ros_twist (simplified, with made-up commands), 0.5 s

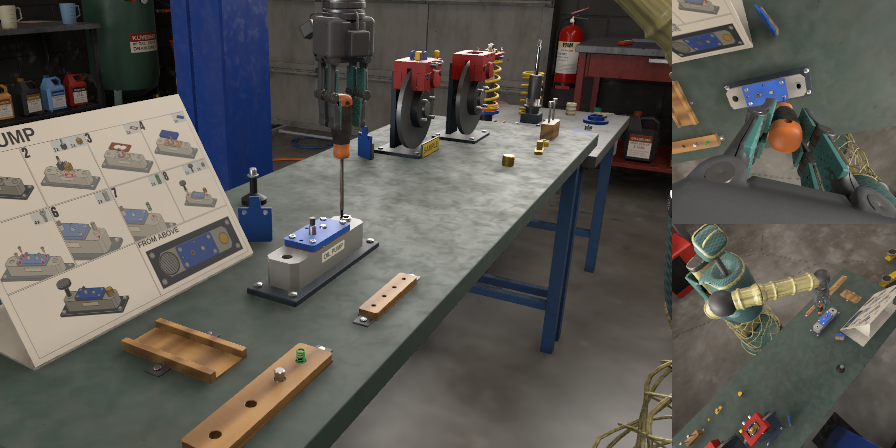R 700 147 250, 1 0 -100, -60 -80 -1, 31. Camera 326 1094 453, 35 -87 -36, -93 -38 0

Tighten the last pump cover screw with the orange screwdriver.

twist: {linear: {x: -0.002, y: 0.004, z: -0.003}, angular: {x: -0.02, y: 0.00, z: 1.98}}
gripper: {position: 0.023}
